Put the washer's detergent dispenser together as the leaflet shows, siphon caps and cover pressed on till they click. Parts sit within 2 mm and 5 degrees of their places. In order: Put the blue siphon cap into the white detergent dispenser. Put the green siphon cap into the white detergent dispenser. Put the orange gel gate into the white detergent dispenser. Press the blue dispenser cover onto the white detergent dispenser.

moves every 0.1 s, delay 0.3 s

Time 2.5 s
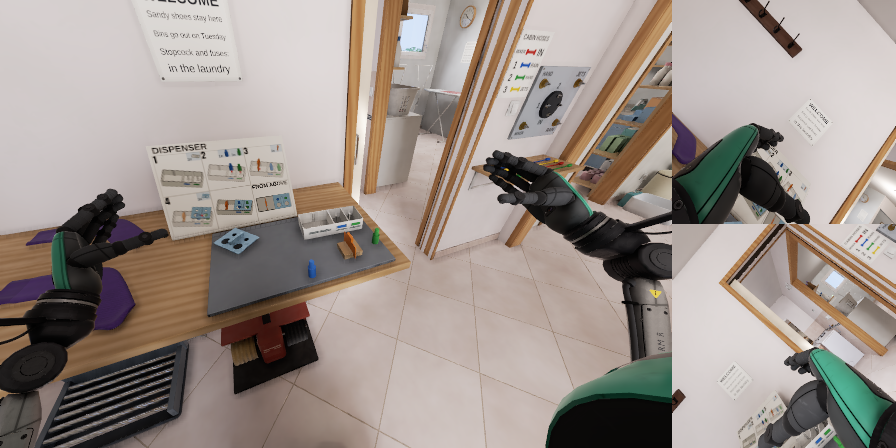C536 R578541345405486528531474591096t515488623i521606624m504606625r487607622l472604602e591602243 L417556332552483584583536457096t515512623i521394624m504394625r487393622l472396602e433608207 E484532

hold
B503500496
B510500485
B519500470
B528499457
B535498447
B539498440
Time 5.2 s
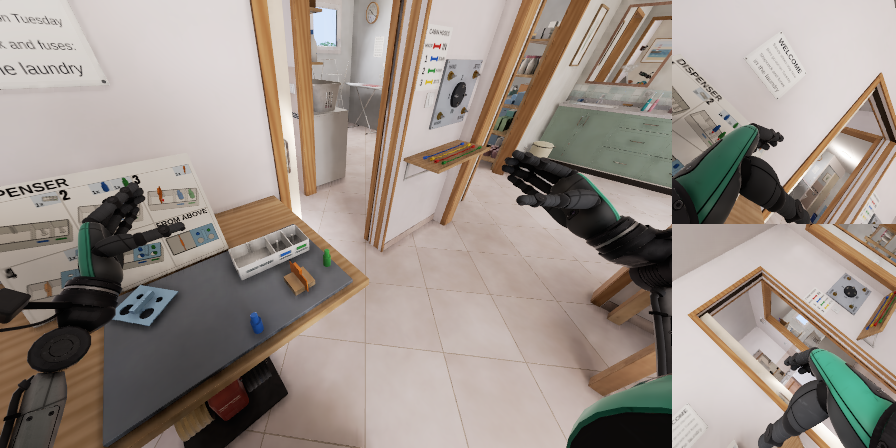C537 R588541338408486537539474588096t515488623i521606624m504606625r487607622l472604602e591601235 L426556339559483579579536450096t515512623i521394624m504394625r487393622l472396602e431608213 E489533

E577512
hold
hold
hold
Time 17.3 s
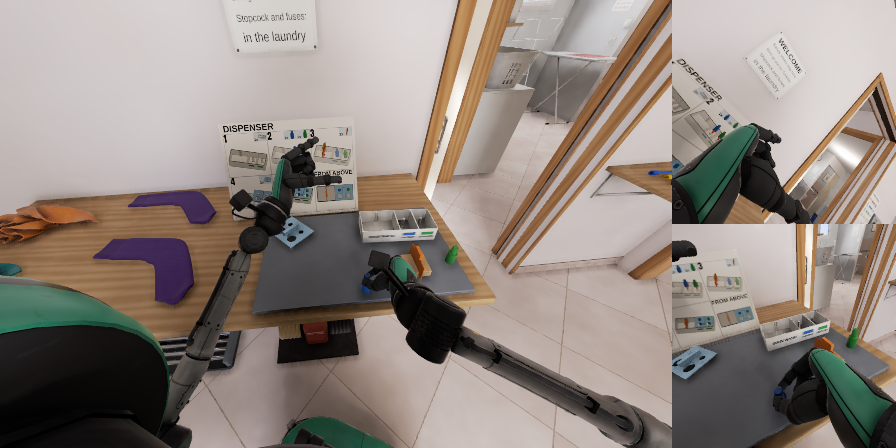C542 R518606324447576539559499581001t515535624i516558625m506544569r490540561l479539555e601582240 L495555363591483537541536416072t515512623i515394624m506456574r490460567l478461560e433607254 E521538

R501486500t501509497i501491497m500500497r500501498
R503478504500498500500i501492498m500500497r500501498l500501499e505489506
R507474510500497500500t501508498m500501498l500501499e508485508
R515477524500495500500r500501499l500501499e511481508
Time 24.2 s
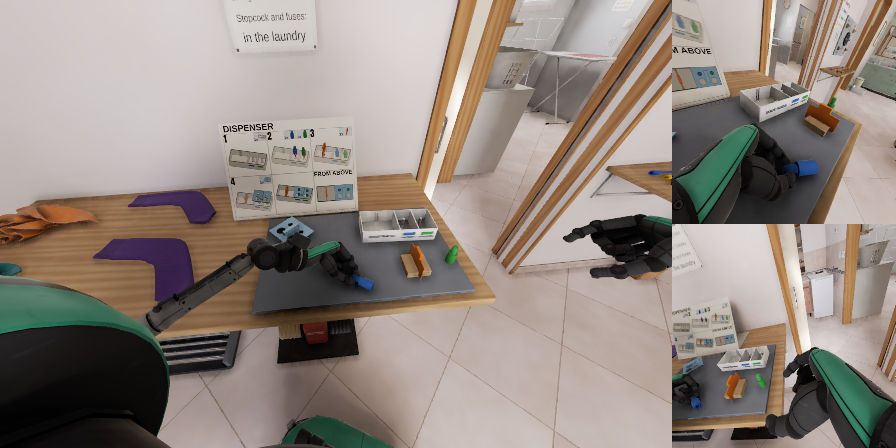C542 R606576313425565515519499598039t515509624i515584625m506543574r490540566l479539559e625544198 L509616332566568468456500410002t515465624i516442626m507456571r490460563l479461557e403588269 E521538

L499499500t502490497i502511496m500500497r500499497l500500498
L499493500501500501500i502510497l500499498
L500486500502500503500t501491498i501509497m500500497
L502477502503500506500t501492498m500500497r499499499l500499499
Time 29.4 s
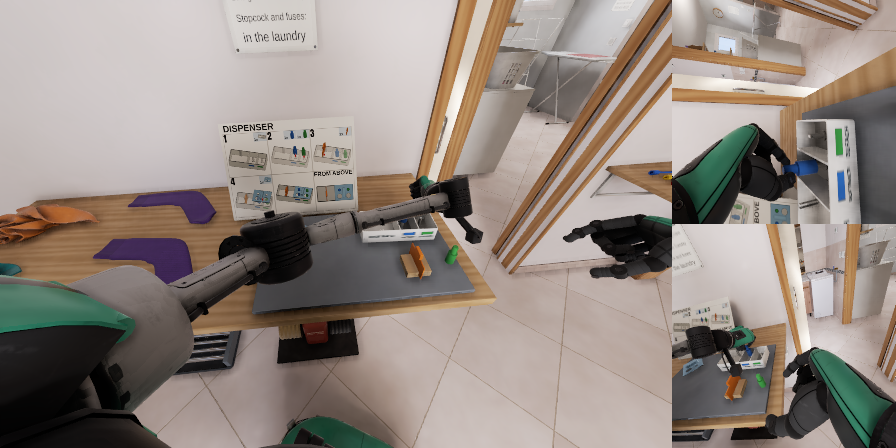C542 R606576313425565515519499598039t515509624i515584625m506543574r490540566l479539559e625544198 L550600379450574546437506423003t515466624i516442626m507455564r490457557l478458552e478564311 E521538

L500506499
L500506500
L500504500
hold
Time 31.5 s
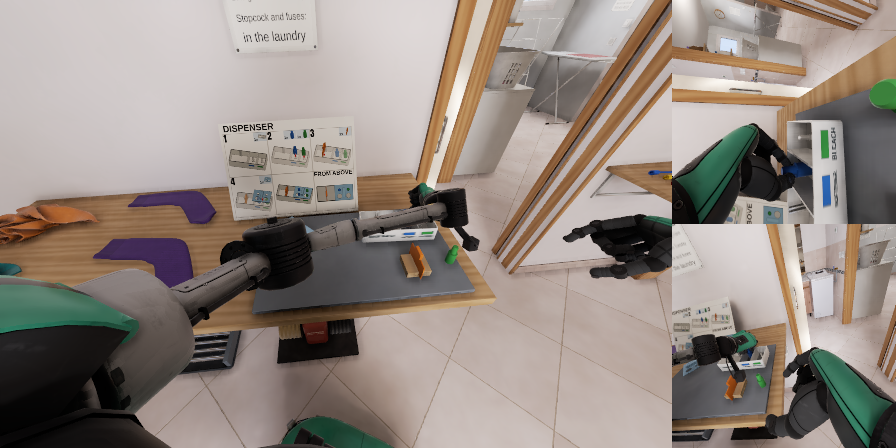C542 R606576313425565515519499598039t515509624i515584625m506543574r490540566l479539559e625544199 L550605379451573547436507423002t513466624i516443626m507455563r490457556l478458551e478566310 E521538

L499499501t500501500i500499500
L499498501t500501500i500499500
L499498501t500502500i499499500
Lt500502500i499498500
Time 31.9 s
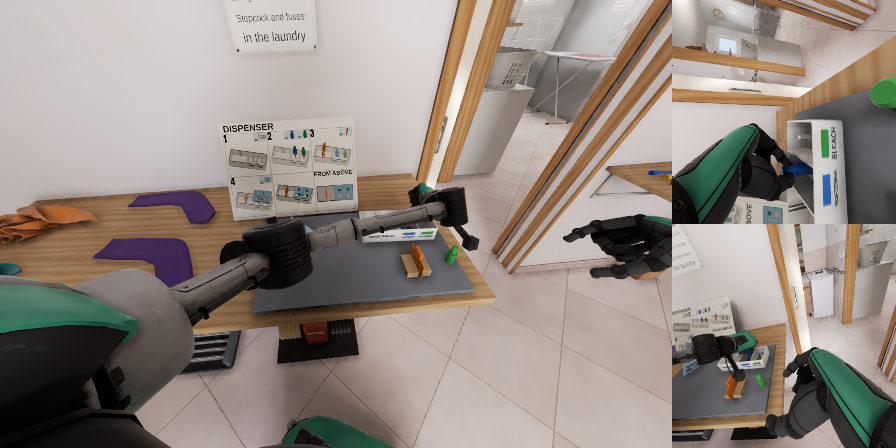C542 R606576313425565515519499598039t515509624i515584625m506543574r490540566l479539559e625544198 L550605379451574547436506423002t513466624i516443626m507455563r490457556l478458551e478566310 E521538

Lt500505499i499494499m500500501r500501501l500500501
Lt501505500i500492499m500501505r500502503l501502503
Lt501503500i499494500m500501504r500501503l501503504
R499501501t500502500i500498500 L500499499t501501500m499501507r500501506l501502504
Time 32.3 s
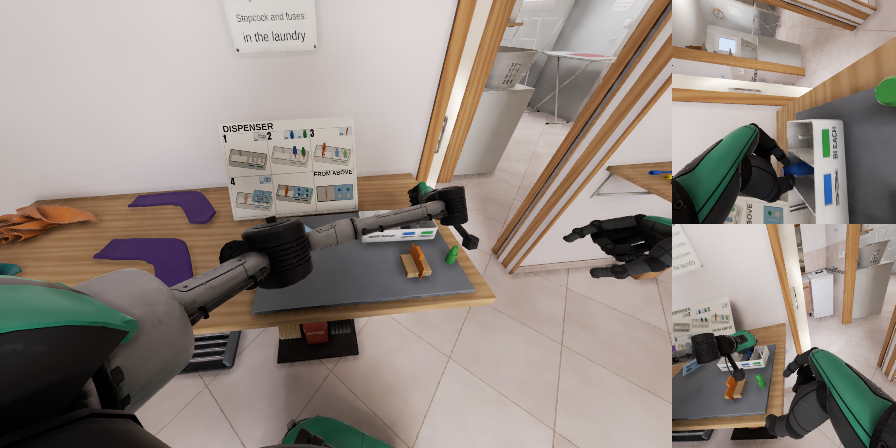C542 R606576313425565515519499598039t515509624i515584625m506543574r490540566l479539559e625544198 L550605379451574546436506423006t513469625i516441626m507455563r490457556l478458551e478566310 E521538

R493504508500501499500t500507500i500492500 L501492498t501505500i500494500m499500504r500501505l501500505
R485509516499501498500t500511500i500488500 L500485498t501511500i500490500m500499504r500500504l500499503
R477513523499502496500t500511500i500488500 L492478497499498497500t500516500i500486500m500500502r500500502l500500503
R472516529499503495500t500510500i500494500 L480476496498496493500t500513500i500488500m500500502r500500502
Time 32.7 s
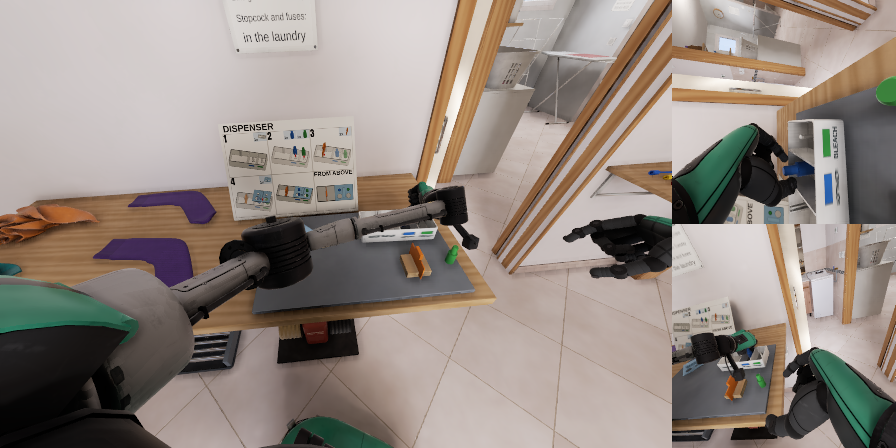C542 R606576313425565515519499598039t515510624i515584625m506543574r490540566l479539559e625544199 L550604379451574547436506423013t514473624i515433626m507456568r490459560l478461555e478566310 E521538

R468518532499503495500t500502500i500495500 L466479496498494488500m500500503
R466519534499503495500t500503500 L455484497497493485500m500500502r500501501
R467521533499504495500i500496499 L449487497496492483500e444511504
R469522530499504495500t501507498i501492498m500500497r500500498l500500498 L448488496496492483500
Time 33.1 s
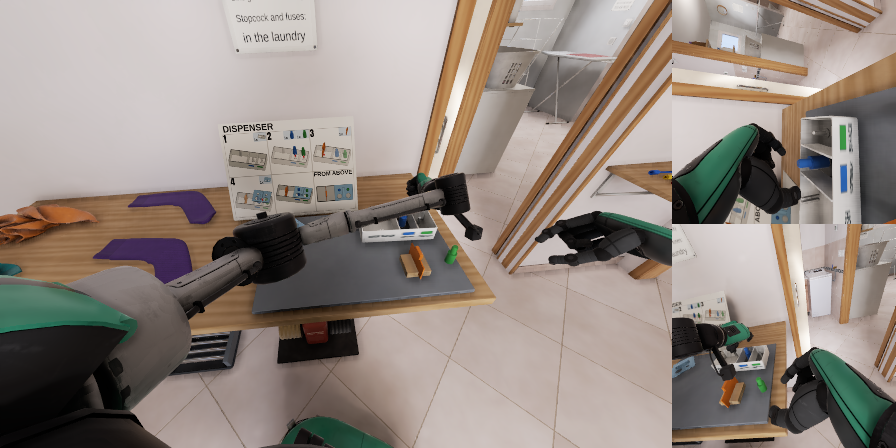C542 R598582322429568516522500598020t515522625i515571626m506543574r490540566l479539559e625549206 L547596378453576545439509422035t515487624i515419626m506456572r490459565l478461559e473566312 E521538

R476522521500503496500t500501500i500498500m499500500r500500501l500500501 L447488496496492483500
R483521512t500504499i500497499m500500499r500500499l500500499 L447488496496491483500
R490517505500501499500t500499501i500504501m500500502r500500501l500500501 L448488495496491483500
R494512502 L448488495496491483500e446500484
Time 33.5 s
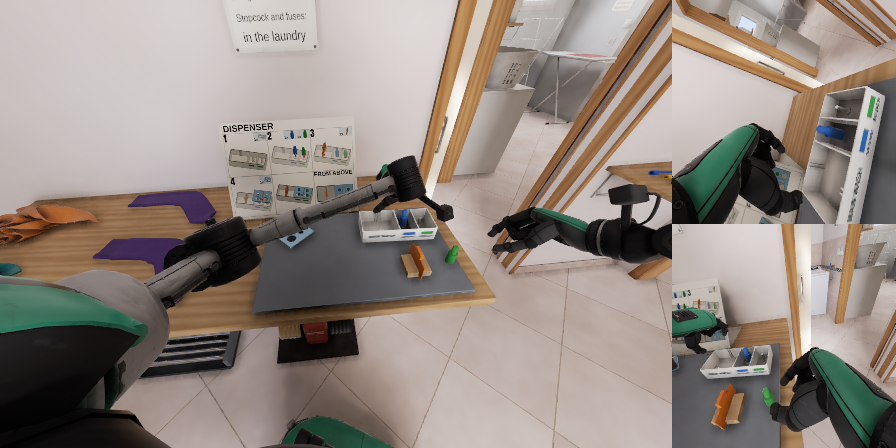C542 R585591336434573517526500597013t515526624i515565625m506543573r490540565l479539559e623556219 L528591376469587537450518415039t515490624i515416626m506456574r490460566l478461560e451570314 E521538

R498506500500501499500i499503501 L447489496496492482500
R499502500t500499500 L447489496496492482500
L447490495496492483500
L448490496496492483500
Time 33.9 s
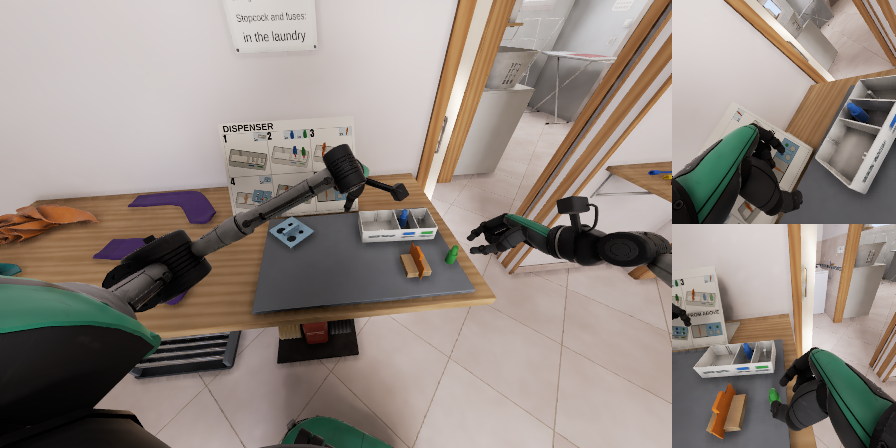C542 R580598339436575518527500596013t515527624i516567625m506543574r490540566l479539559e621559224 L507586373488595530466525409039t515491624i515416626m506456574r490460566l478461560e428573309 E521538

L448490496496492483500e446471466
L450490495496492483500e448459464
L464492496497494487500e462461472
L478495497498496492500e478468483
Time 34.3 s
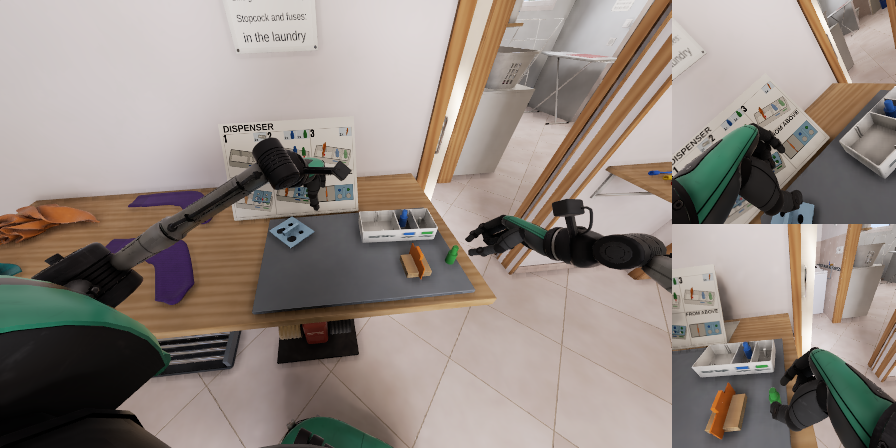C542 R579599340437575518527500596014t515526624i515568626m506543574r490540566l479539560e621559224 L486582372510596525483527405039t515491624i515416626m506456574r490460566l478461560e406569297 E521538

Re501497501 L485497499498497495500e485471488
L486498499498498496500e488475488
L486497499499498496500e490485487
L484497498499498495500
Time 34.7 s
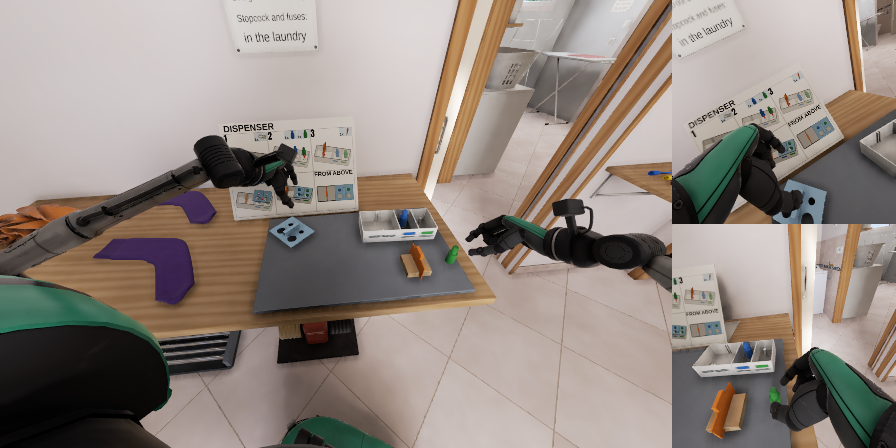C542 R580598340437575518527500596014t515526624i515568626m506543574r490540566l479539560e622559224 L472578370526594523497525403039t515491624i515416626m506456574r490460566l478461560e389553286 E521538

L482496498499497494500
L486497499
hold
hold
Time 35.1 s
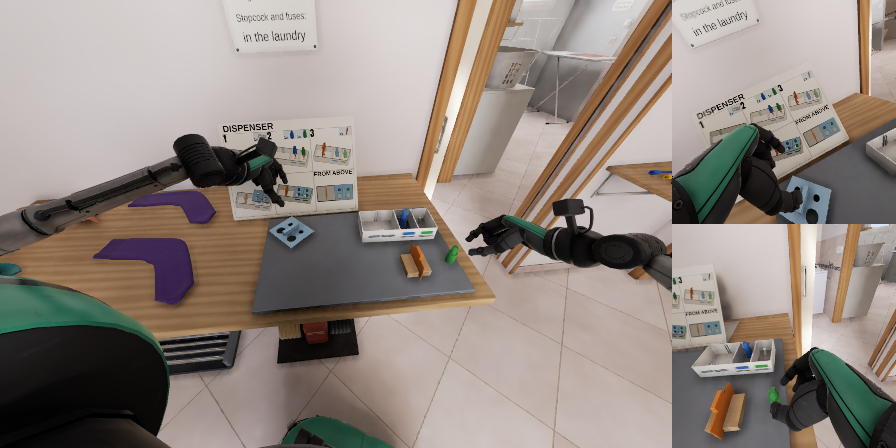C542 R579599339436575518527500596014t515526624i515568626m506543574r490540566l479539560e621559224 L466576369532592522501523403039t515491624i515416626m506456574r490460566l478461560e385549280 E521538

hold
R496503504
R492505508
R490509511
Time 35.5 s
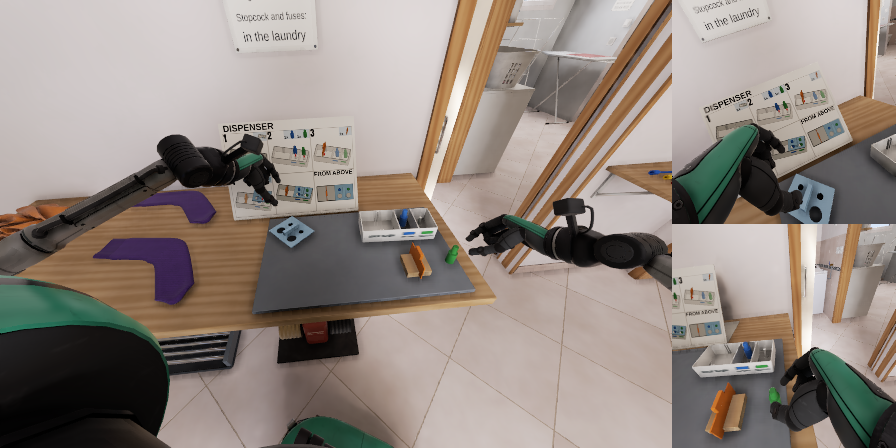C542 R579598340437575518527500596014t515526624i515568626m506543574r490540566l479539560e622558224 L463576369535591522504523403039t515491624i515416626m506456574r490460566l478461560e385556277 E521538

R491511511499499500500
R493513507 L500500500
R497512503
R500510500
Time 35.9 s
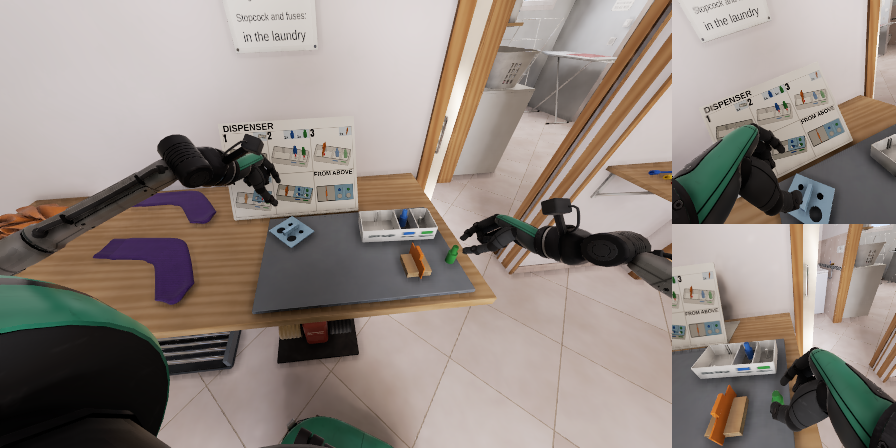C542 R577600342437575518527500596014t515526624i515568626m506543574r490540566l479539560e620560227 L463576369535591522504523403039t515491624i515416626m506456574r490460566l478461560e385555277 E521538

R500505500
R500502500
hold
Rt500503500i500496500
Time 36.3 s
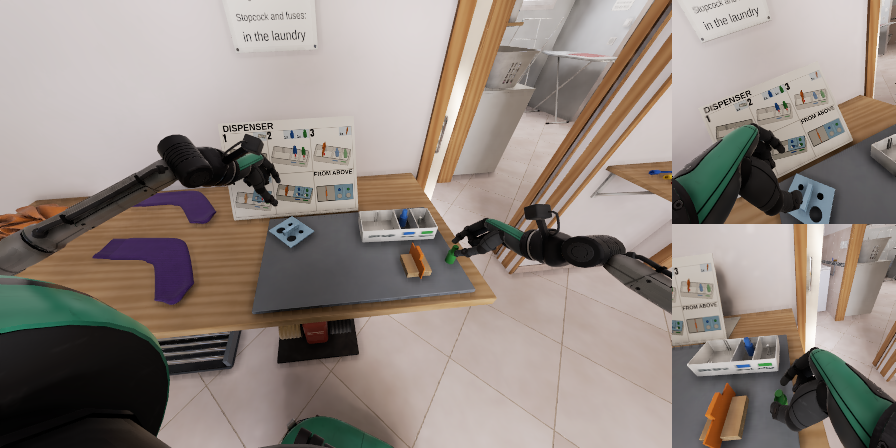C542 R575605344436575517526501596014t515526624i515568626m506543574r490540566l479539560e618563229 L463576369535591522504523403039t515491624i515416626m506456574r490460566l478461560e385555277 E521538

Rt500505500i500494500
Rt500505500i501494500
Rt500505500i501494500
Rt500504500i501494500
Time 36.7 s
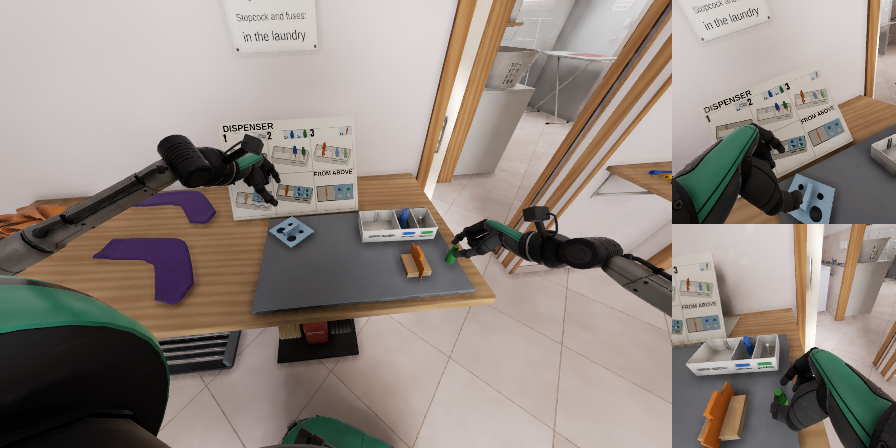C542 R575606344436575517526501596014t515527624i515567626m506543574r490540566l479539560e618563230 L463576369535591522504523403039t515491624i515416626m506456574r490460566l478461560e385555277 E521538

Rt500504500i501494500
Rt500501499i500498499
Rt500505498i500495498m500500499r500500499l500500499
Rt501510497i501491497m500500497r500500497l501500497
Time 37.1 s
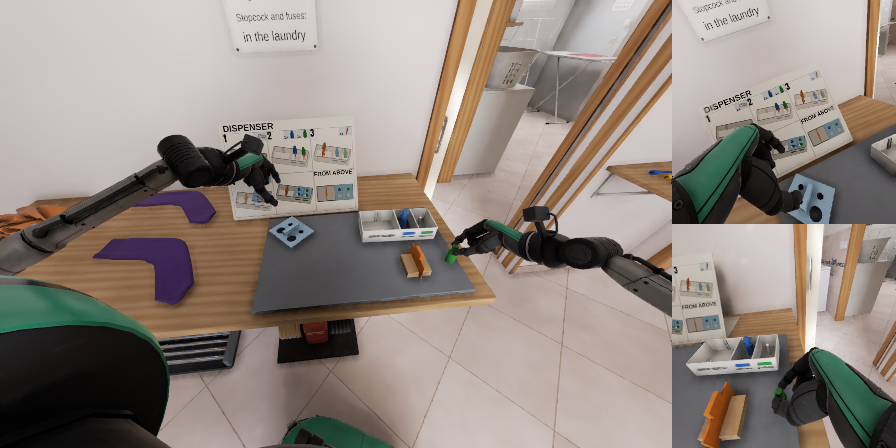C542 R575606344436575517527501596004t515532625i516560626m506543574r490540566l479539560e618563230 L463576369535591522504523403039t515491624i515416626m506456574r490460566l478461560e385556277 E521538

Rt501512496i502489496
Rm500500497r500500497l501501497
Ri502489496m500500497r500500497
Rt501511497m500500497l500500498
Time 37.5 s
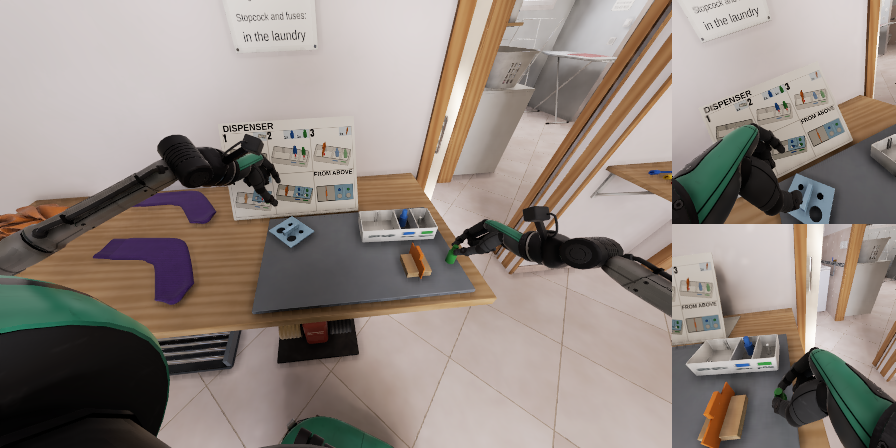C542 R575606344436575517527501596002t515533624i516558626m506543573r490540565l479539558e618563230 L463576369535591522504523403039t515491624i515416626m506456574r490460566l478461560e385555277 E521538

Rm500500497r500500497l500500498
hold
R500499500t501510497m500500497r500501497l500501498
R500494500t501509498i501491497m500500497l500501498
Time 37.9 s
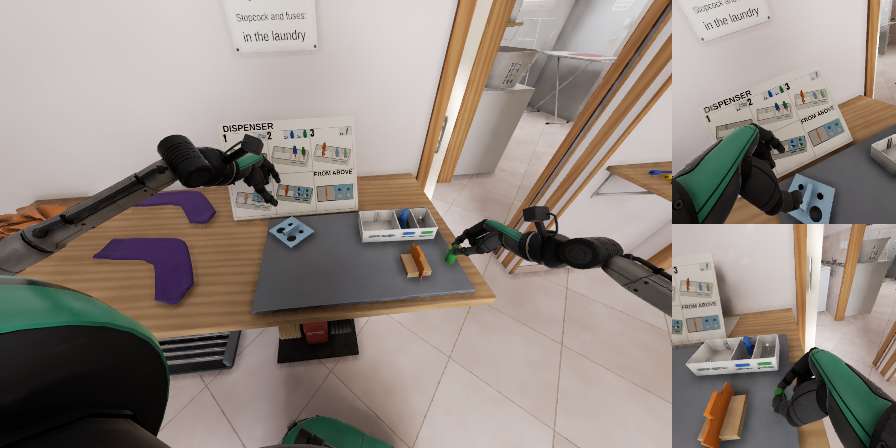C542 R575606344436575517527501596002t515534624i516557625m506544569r490540561l479540555e618563230 L463576369535591522504523403039t515491624i515416626m506456574r490460566l478461560e385555277 E521538

R500486500m500500497r500501498l500501498
R500477501t501508498i501492498m500500497r500501498
R498471505m500501498l500501499
R495472519r499502499
R490476535t501507498i501492497e488495534
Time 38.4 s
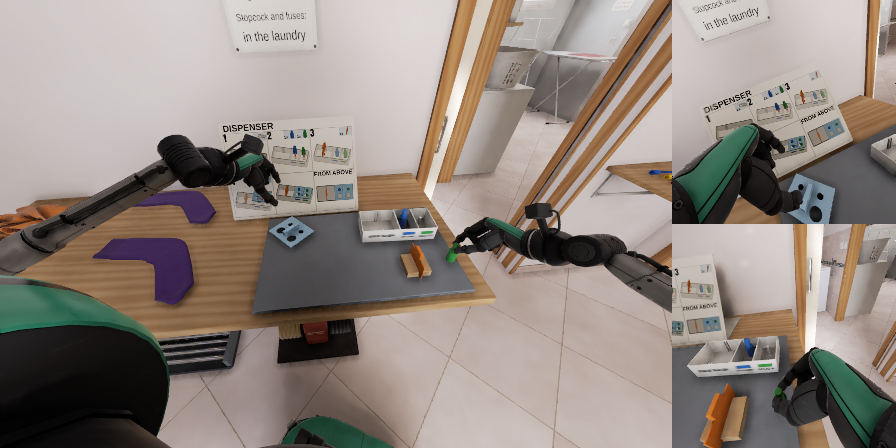C542 R575604344436575517527501596002t515533624i516557625m506544565r490541557l478541552e619562229 L463576369535591522504523403039t515491624i515416626m506456574r490460566l478461560e385555277 E521538

R487485545i501493497r500501500e481496543 Le501503500
R486493549
R486498548
R488499545501501499500i501493498m500500501r500500501l501500501
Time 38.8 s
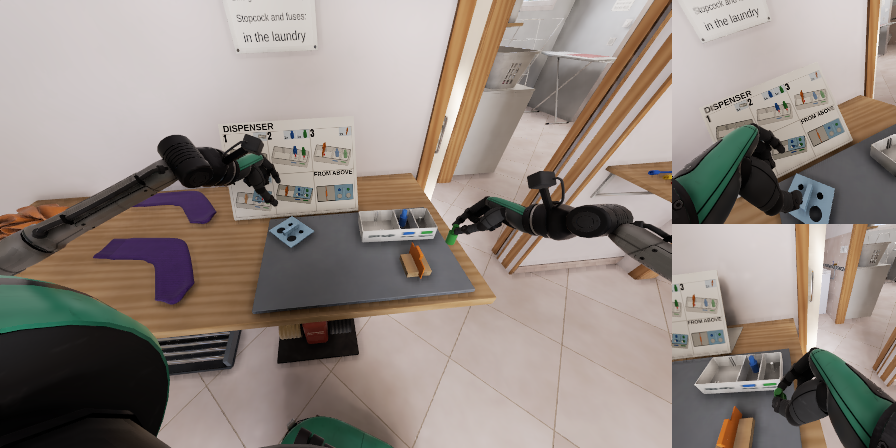C542 R573593352436575517526501596003t515533624i516557626m506545563r490543556l478542551e617560237 L463576369535591523504523403039t515491624i515416626m506456574r490460566l478461560e385556277 E521538

R490501537
R492504528
R496507516
R499508506
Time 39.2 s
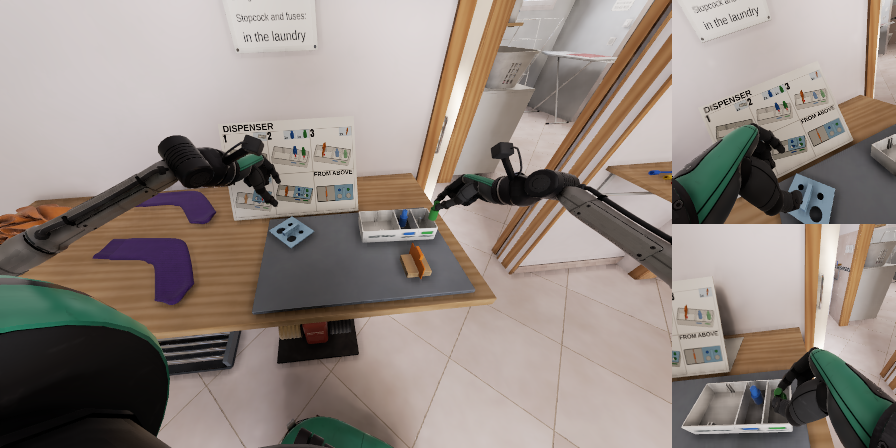C542 R568591372436575516526501597003t515533624i516558625m506545563r490543556l478542551e605559256 L463576369535591522504523403039t515491624i515416626m506456574r490460566l478461560e385556277 E521538

R501506501
hold
hold
hold
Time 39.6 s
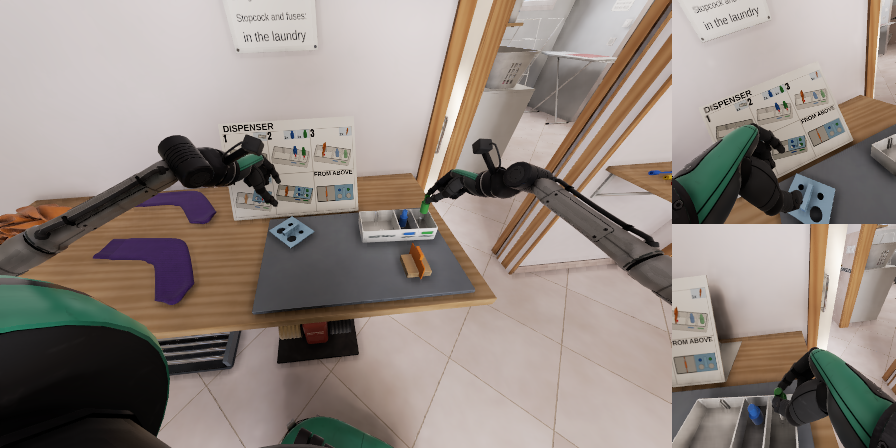C542 R566593379437575517526500596003t515533624i516558625m507545564r490543557l479542552e598559263 L463576369535591522504523403039t515491624i515416626m506456574r490460566l478461560e386556277 E521538

hold
R500501499
R499503499
R499504499501500501500
R498504499
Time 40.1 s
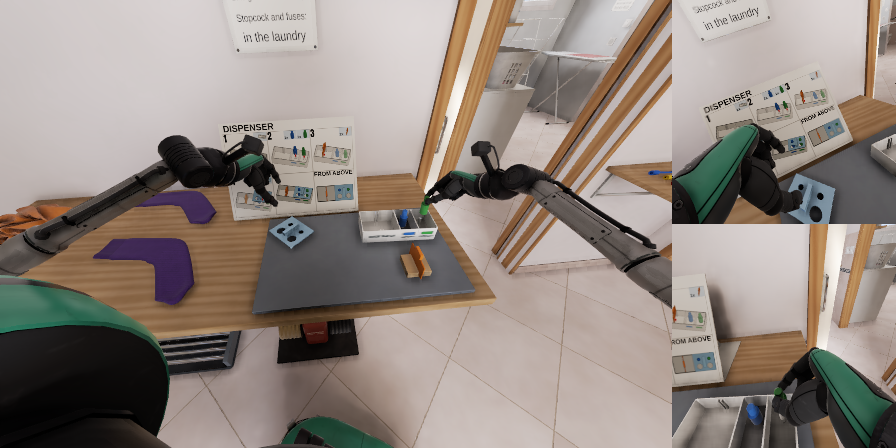C542 R566594380437575518527500596003t515533624i516558625m507545564r490543557l479542552e598559263 L463576369535591522504523403039t515491624i515416626m506456574r490460566l478461560e386556277 E521538

R499504499
R498504498500500501500
R499504498
R500504499
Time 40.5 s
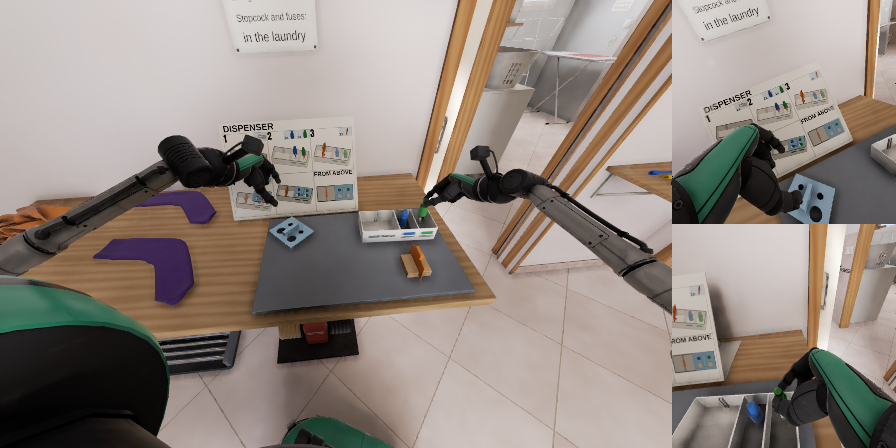C542 R565595379436575518527499596003t515533624i516558625m507545564r490543557l479542552e598560262 L463576369535591522504523403039t515491624i515416626m506456574r490460566l478461560e385556277 E521538

R500504500
R499504500
R500503500
R500503500
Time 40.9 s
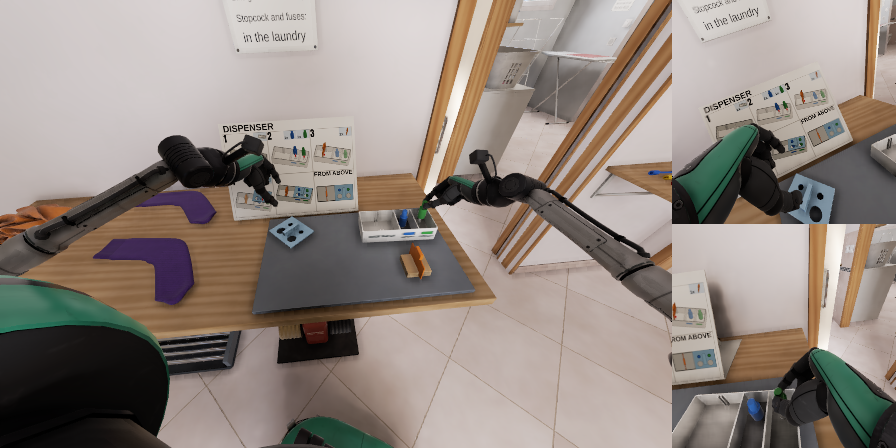C542 R565597379435574518527500596003t515533624i516558625m507545564r490543557l479542552e598561262 L463576369535591522504523403039t515491624i515416626m506456574r490460566l478461560e385556277 E521538

R500504500
R500505500
R501505500
R500506500
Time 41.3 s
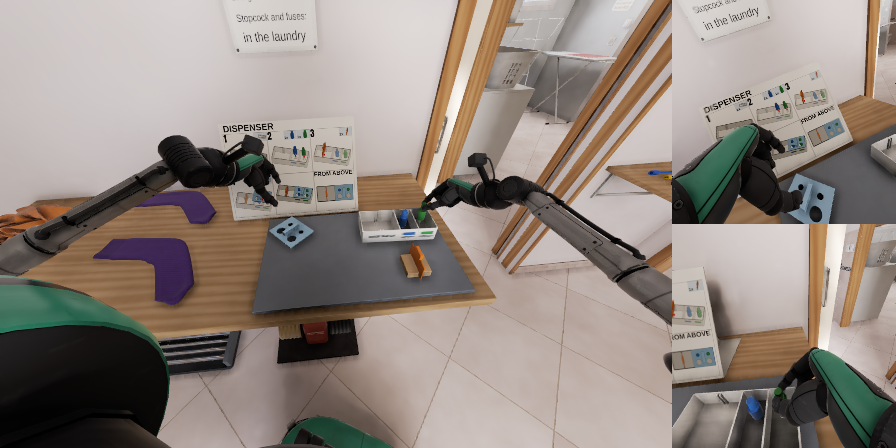C542 R564599379435574518527500596003t515533624i516558625m507545564r490543557l479542552e597562262 L463576369535591522504523403039t515491624i515416626m506456574r490460566l478461560e385556277 E521538

R500506500
R500506499
R500505499
R500506500
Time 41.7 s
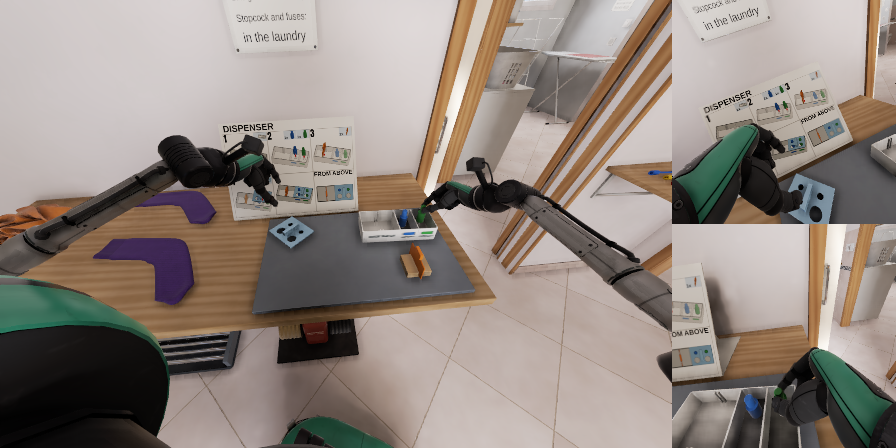C542 R565602379435574518527500596003t515533624i516558625m507545564r490543557l479542552e597563262 L463576369535591522504523403039t515491624i515416626m506456574r490460566l478461560e385556277 E521538

R500504500
hold
hold
R500500500t501509497i502491497l500499500
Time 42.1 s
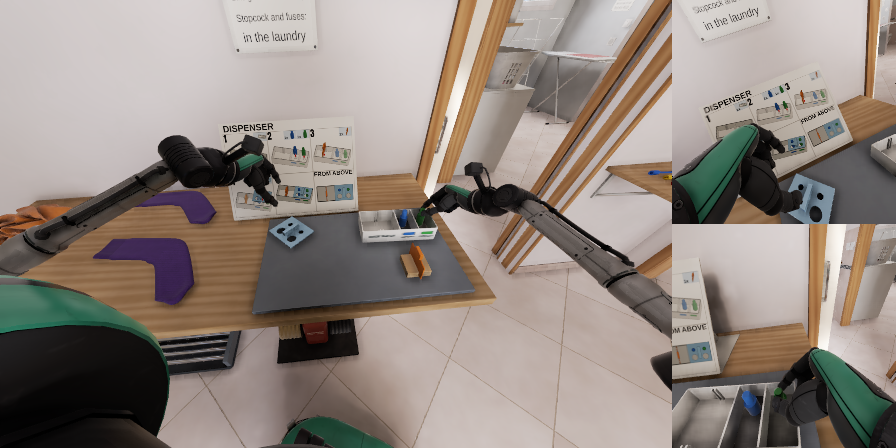C542 R565604379435574518527500596003t515533624i516558625m507545564r490543557l479542552e596564262 L463576369535591522504523403039t515491624i515416626m506456574r490460566l478461560e385556277 E521538

R500502500t501515495i502486495
R500504500t502517494i503483493
R500505500m500500499r500500499l500500499
R500507500t501516495l500501499
R500508500i502484494
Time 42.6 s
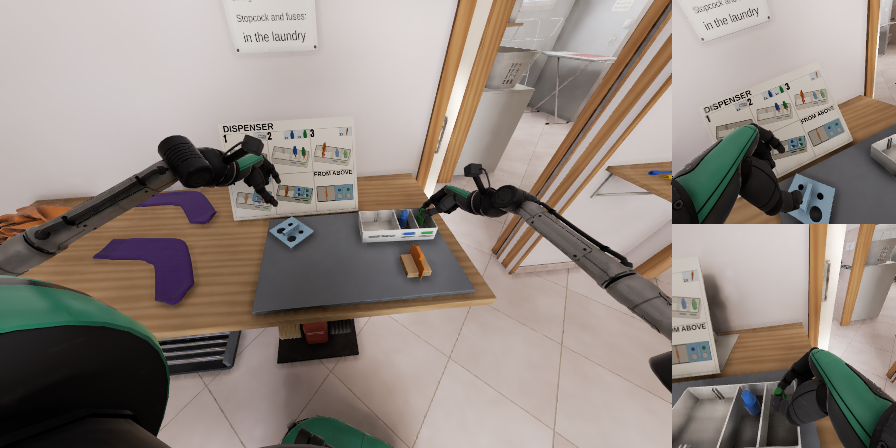C542 R565604379435574518527500596002t515534624i516558625m507545564r490543557l478541552e596565262 L463576369535591522504523403039t515491624i515416626m506456574r490460566l478461560e385556277 E521538

R500510499
R500511499
R500500501500500500500
R500500500
